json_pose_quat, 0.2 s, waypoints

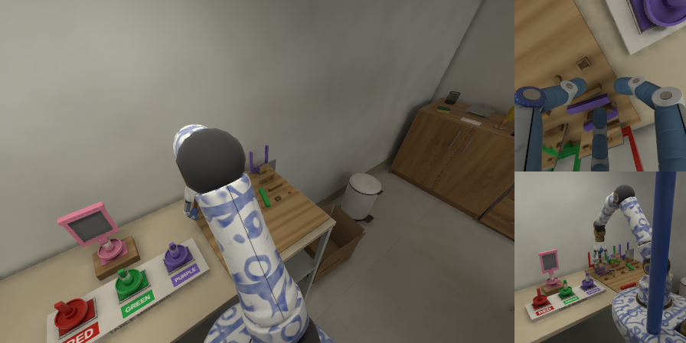R 527 -39 1002, 0 1 -100, 87 49 0, 37, tips 0 -26 147, 23 13 147, -23 13 146. Base. Camera 9 101 1618, 62 -45 -65, -59 -81 0
{"arm": {"position": [0.527, -0.039, 1.002], "rotation": [0.001, -0.504, -0.864, -0.003], "gripper": 0.037, "thumb": [0.000, -0.026, 0.147], "index": [0.023, 0.013, 0.147], "middle": [-0.023, 0.013, 0.146]}, "base": [0.000, 0.000, 0.000]}

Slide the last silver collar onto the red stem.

{"arm": {"position": [0.534, -0.089, 0.985], "rotation": [-0.001, -0.504, -0.864, -0.002], "middle": [-0.023, 0.013, 0.147]}}
